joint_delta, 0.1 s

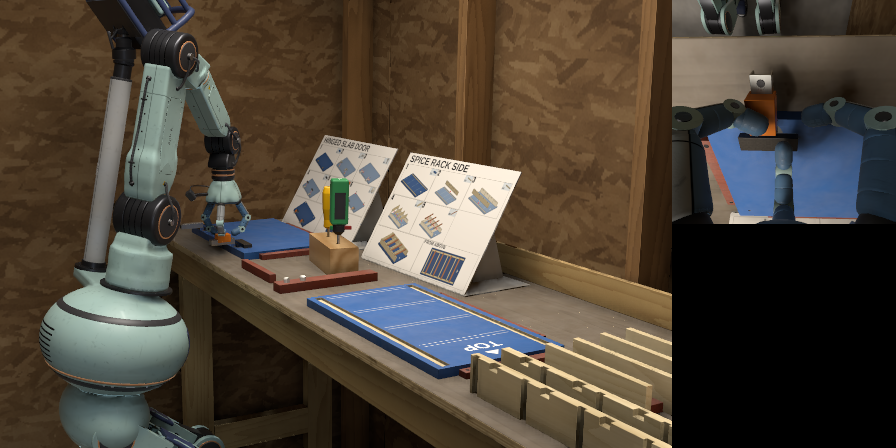R joints -39 -8 135 -11 45 -14, 215 171 45, 0 -2 -100, 50 86 -2, 35, tips 0 -24 123, 23 13 132, -23 13 133. Torso joints 162. Base. Camera -642 -2076 548, 46 87 -19, 88 -47 0

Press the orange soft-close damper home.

R505515513500460499504t500494513i500499500m500500500 B500500500
